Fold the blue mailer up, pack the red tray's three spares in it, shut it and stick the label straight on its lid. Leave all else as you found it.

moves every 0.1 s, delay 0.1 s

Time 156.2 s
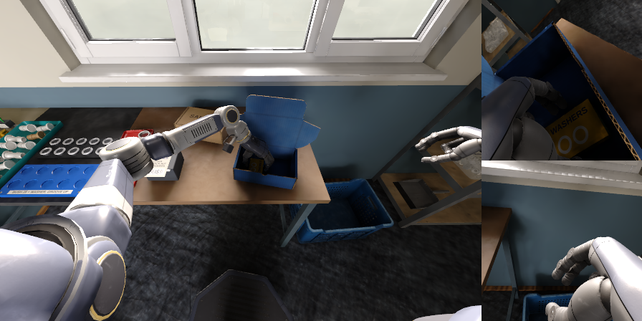C550 R631590334455586524533491594029t514525624i524569626m506569625r490540566l478539559e622596240 L517635358500600500402500518064t515493624i524414625m506414626r490460565l479460558e431581319 E510550

L498462500e498480505
L493459501500497500500l500501501e493480503
L485462501500492500500
L469473504500484500500
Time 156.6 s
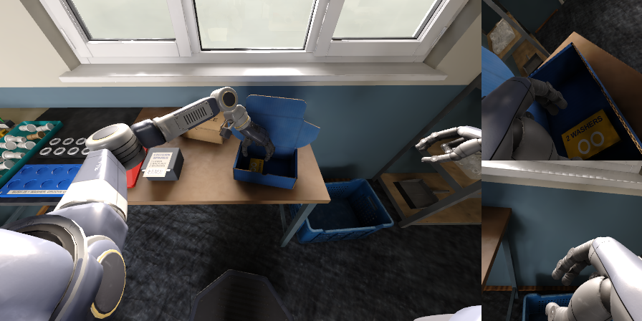C550 R631590334455586524533491594029t514525624i524569626m506569625r490540566l478539559e622596240 L514618359500600500401500513064t515493624i524414625m506414626r490460566l479461560e426573320 E510550

L454484507500477500500e458492482
L443492509500471500500e451493474
L439496509500468500500e452494469
L437497509500468500500e456494466
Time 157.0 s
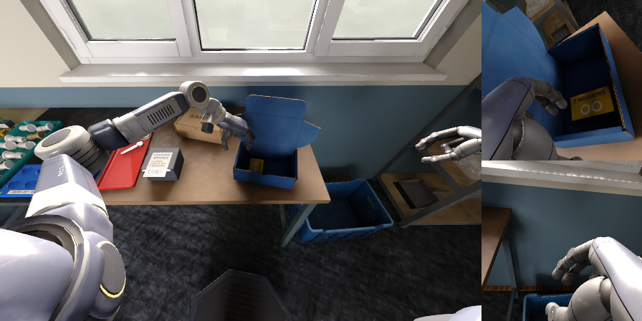C550 R632590334455586524533491594029t514525624i524569626m506569625r490540566l478539559e623596240 L489613363500600500406500466064t515493624i524414625m506414626r490460566l479461560e407570309 E510550

L437497510500467500500e461491465
L437497511500466500500e467492465
L436498512500466500500e473491467
L435498512500466500500e479490471
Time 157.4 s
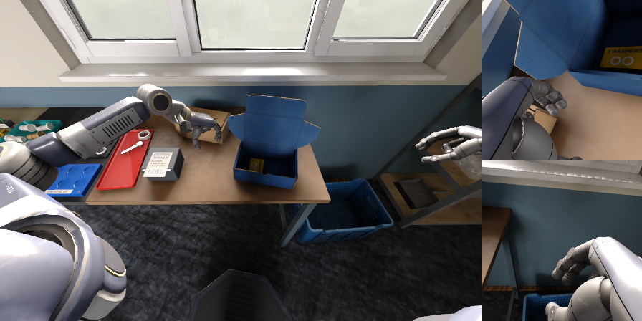C550 R632590334455586524533491594029t514525624i524569626m506569625r490540566l478539559e623596240 L464613367500600500430500429064t515493624i524414625m506414626r490460566l479461560e391566293 E510550

L435499513499466500500e483490474
L435498513500466501500e487488478
L435498513500465501500e490489481
L435499513500465500500e493490486
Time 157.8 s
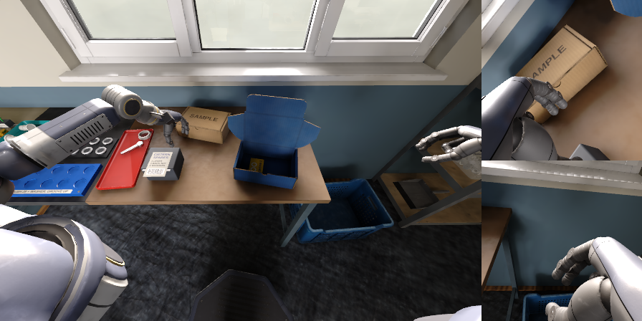C550 R632590334455586524533491594029t514525624i524569626m506569625r490540566l478539559e623596240 L436612373500600500475500403064t515493624i524414625m506414626r490460566l479461560e385562282 E510550

L435499513500465500500
L436500513500466501500
L439502513500467501500e501496503
L444508511500470500500e502498506
